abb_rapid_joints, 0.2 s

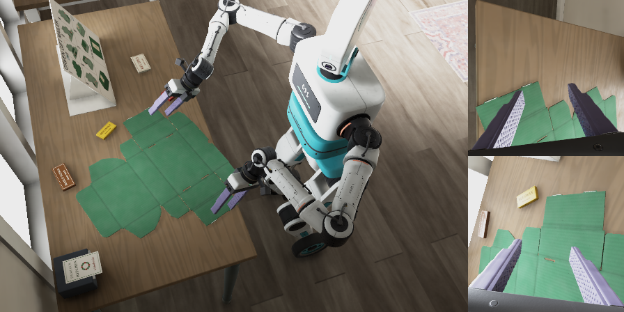R joints 85 53 -91 109 48 -68 -37, 601 -245 130, 65 -3 -76, -74 -23 -63, 75. L joints 87 51 -88 124 57 -87 -2, 498 215 137, 51 10 -86, 83 22 51, 69. Torso joints 342. Base. Camera 754 818 1514, -22 -48 -85, -94 33 6
T_ROB_R: MoveAbsJ [85.1,52.8,-91.1,109.4,48.1,-67.9,-37.0], vmax, fine, tool0;
T_ROB_R: g_MoveTo 75.4;
T_ROB_L: MoveAbsJ [87.1,51.3,-88.1,124.0,57.5,-87.2,-2.3], vmax, fine, tool0;
T_ROB_L: g_MoveTo 69.1;
Set_torso [341.5];
Set_base [0.0,0.0,0.0];

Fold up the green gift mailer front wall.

T_ROB_R: MoveAbsJ [85.4,49.4,-90.7,93.4,55.1,-58.0,-54.0], vmax, fine, tool0;
T_ROB_R: g_MoveTo 35.4;
T_ROB_L: MoveAbsJ [87.1,42.0,-91.3,118.0,51.5,-89.3,3.9], vmax, fine, tool0;
T_ROB_L: g_MoveTo 29.1;
Set_torso [340.5];
Set_base [-0.1,0.0,0.0];
